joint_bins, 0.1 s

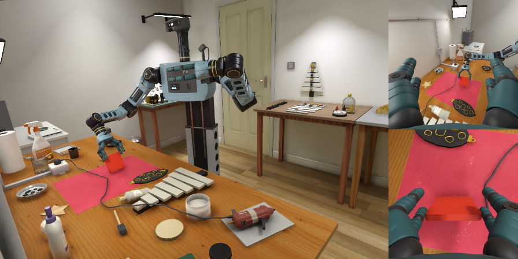R joints 16 38 -12 86 73 -85 17, 487 -253 94, 10 57 -82, 99 -17 0, 91, tips 19 -53 131, 19 54 131, -19 54 131, -19 -55 131. L joints 49 41 -5 80 -57 89 -143, 529 227 512, 13 -99 -7, -99 -12 -3, 112, tips 19 66 131, 19 -66 131, -19 -66 131, -19 66 131. Torso joints 786. Base. Camera 1343 714 568, -84 -45 -29, -45 89 -7

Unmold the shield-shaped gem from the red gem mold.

134 123 118 131 115 126 140 207 128 128 128 128 128 128 128 128 128 128 128 128 128 128 128 128 128 128 128 255 128 128 128 128 128 128 128 128 128 128 128 128 128 128 128 128
